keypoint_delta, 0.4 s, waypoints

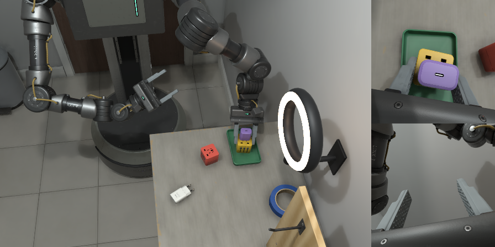R -61 995 890, 83 -47 29, 53 53 -66, 72. L 207 1101 709, -3 82 -57, -100 0 6, 50. Camera 1948, 0 82 58, 100 0 0

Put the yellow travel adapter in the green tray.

R500500500500500500501500500 L500501500477500501523500498
